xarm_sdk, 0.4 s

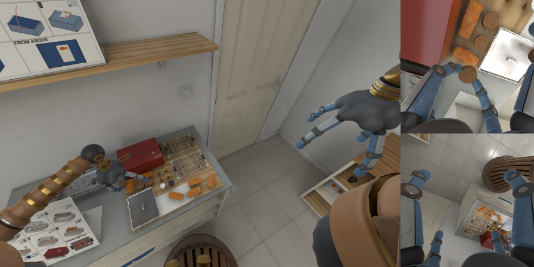R 355 -481 529, 0 0 -100, 0 100 0, 195, tips 0 -110 179, 109 0 179, 0 109 179, -109 0 179. L 498 384 118, 0 0 -100, -8 -100 0, 195, tips 0 141 158, 30 -1 184, 0 -140 161, -28 1 184. Base. Camera 111 -11 906, 66 -8 -75, -12 -99 0
right.set_servo_cartesian([355.3, -480.6, 528.9, -180.0, 0.2, -180.0])
right.set_gripper_position(850)
right.move_thumb(0.0, -109.6, 178.9)
right.move_index(109.4, 0.0, 179.0)
right.move_middle(0.0, 109.4, 179.0)
right.move_ring(-109.4, 0.0, 179.0)
left.set_servo_cartesian([498.4, 384.3, 117.9, 179.9, 0.2, -4.5])
left.set_gripper_position(850)
left.move_thumb(0.0, 141.5, 158.2)
left.move_index(29.5, -1.1, 184.1)
left.move_middle(0.0, -140.2, 160.6)
left.move_ring(-28.2, 1.5, 183.8)
base.move(0.0, 0.0, 0.0)

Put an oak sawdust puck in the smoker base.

right.set_servo_cartesian([355.3, -480.1, 529.3, -180.0, 0.1, -180.0])
left.set_servo_cartesian([527.3, 477.8, 130.1, 180.0, -0.1, -16.4])
left.move_thumb(0.0, 141.8, 158.1)
left.move_index(25.2, -1.1, 182.7)
left.move_middle(0.0, -140.1, 160.9)
left.move_ring(-23.8, 1.5, 182.3)
base.move(0.1, -0.1, 0.0)
